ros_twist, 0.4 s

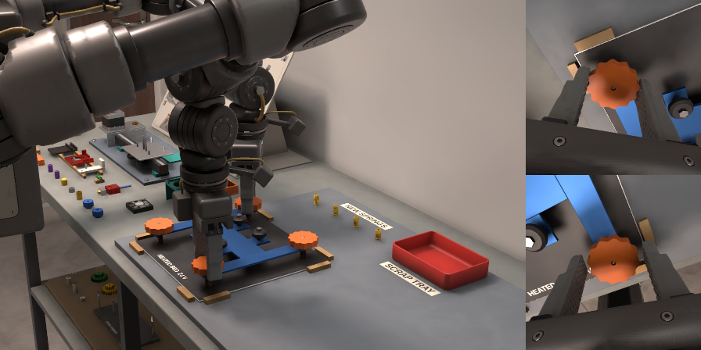R 368 -101 916, 0 0 -100, -6 -100 0, 56. L 514 90 915, 0 0 -100, -46 -89 0, 46. Camera 15 -1104 1456, 38 86 -36, 91 -41 -1

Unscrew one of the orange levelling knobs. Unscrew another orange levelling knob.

right_twist: {linear: {x: -0.001, y: -0.001, z: 0.000}, angular: {x: 0.00, y: 0.00, z: 0.00}}
right_gripper: {position: 0.056}
left_twist: {linear: {x: 0.000, y: 0.000, z: 0.000}, angular: {x: 0.00, y: 0.00, z: 0.00}}
left_gripper: {position: 0.061}
